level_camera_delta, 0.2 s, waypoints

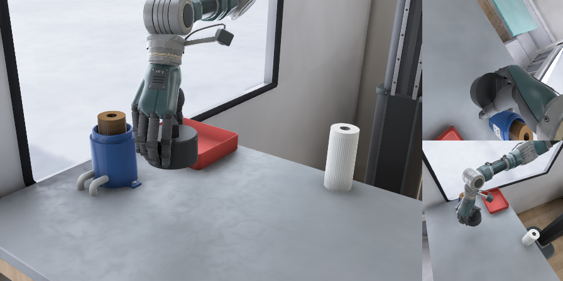R -67 357 815, 6 97 22, -21 23 -95, 92, tips 15 -8 124, 21 100 126, 3 97 126, -12 91 122, -27 91 109. Base. Camera 1298, 1 40 92, 100 -2 0

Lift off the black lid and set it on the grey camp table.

R501551500500519500485t501537503i499479502m501480499r500500500l499503499 B500500500
